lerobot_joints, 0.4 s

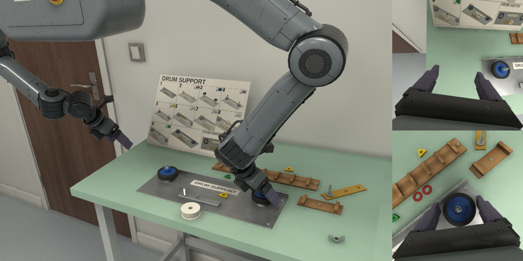R joints 9 57 -93 100 39 -55 -86, 240 -365 28, 46 -30 -84, -55 -84 -1, 85. L joints 17 52 -102 119 45 -51 -137, 250 157 119, 54 -16 -83, -28 -96 0, 85. Torso joints 688. Base. Camera -599 -604 608, 81 43 -39, 44 -89 -8
{"right_j1.pos": 8.6, "right_j2.pos": 57.4, "right_j3.pos": -92.5, "right_j4.pos": 100.2, "right_j5.pos": 38.6, "right_j6.pos": -55.5, "right_j7.pos": -86.2, "right_grip.pos": 90, "left_j1.pos": 16.9, "left_j2.pos": 51.7, "left_j3.pos": -102.0, "left_j4.pos": 119.0, "left_j5.pos": 44.6, "left_j6.pos": -51.1, "left_j7.pos": -137.3, "left_grip.pos": 90, "t1.pos": 687.6, "forward.pos": 0.0, "left.pos": 0.0, "turn_left.pos": 0.0}

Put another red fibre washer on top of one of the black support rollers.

{"right_j1.pos": 8.8, "right_j2.pos": 58.9, "right_j3.pos": -92.6, "right_j4.pos": 102.7, "right_j5.pos": 39.3, "right_j6.pos": -56.4, "right_j7.pos": -87.2, "right_grip.pos": 90, "left_j1.pos": 16.9, "left_j2.pos": 51.6, "left_j3.pos": -102.0, "left_j4.pos": 118.9, "left_j5.pos": 44.6, "left_j6.pos": -51.1, "left_j7.pos": -137.3, "left_grip.pos": 90, "t1.pos": 687.8, "forward.pos": -0.1, "left.pos": 0.0, "turn_left.pos": 0.0}
